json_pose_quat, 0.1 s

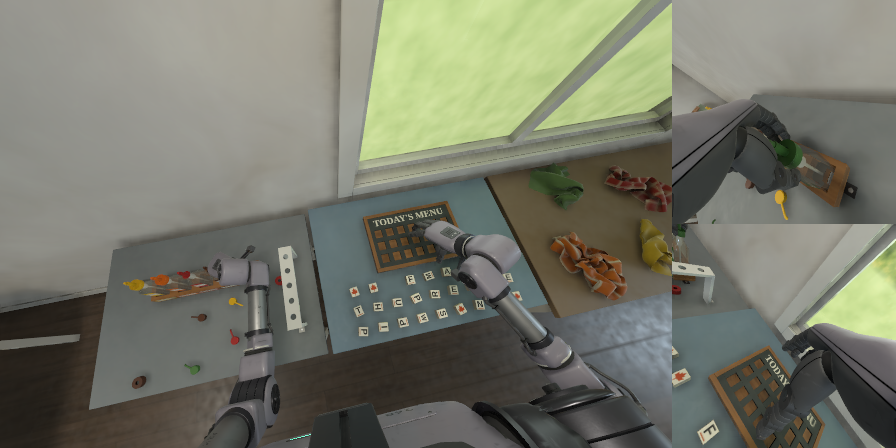R 350 -330 1092, 0 0 -100, 91 42 0, 96, tips 15 -12 123, 26 105 124, 5 106 125, -16 106 122, -40 102 103. L 450 323 953, 0 -1 -100, -58 -81 1, 42, tips 15 -18 124, 23 -76 125, 5 -75 125, -11 -41 66, -27 -38 59. Base. Camera 215 -11 1789, 35 -7 -93, -20 -98 0
{"right": {"position": [0.350, -0.330, 1.092], "rotation": [0.001, 0.538, 0.843, -0.001], "gripper": 0.096, "thumb": [0.015, -0.012, 0.123], "index": [0.026, 0.105, 0.124], "middle": [0.005, 0.106, 0.125], "ring": [-0.016, 0.106, 0.122], "little": [-0.040, 0.102, 0.103]}, "left": {"position": [0.450, 0.323, 0.953], "rotation": [0.005, 0.952, -0.305, 0.002], "gripper": 0.042, "thumb": [0.015, -0.018, 0.124], "index": [0.023, -0.076, 0.125], "middle": [0.005, -0.075, 0.125], "ring": [-0.011, -0.041, 0.066], "little": [-0.027, -0.038, 0.059]}, "base": [0.000, 0.000, 0.000]}

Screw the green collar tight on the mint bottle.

{"right": {"rotation": [0.000, 0.538, 0.843, 0.000]}, "left": {"position": [0.450, 0.323, 0.954], "rotation": [0.002, 0.999, -0.050, -0.001], "gripper": 0.043, "middle": [0.005, -0.074, 0.125], "ring": [-0.012, -0.041, 0.065]}}
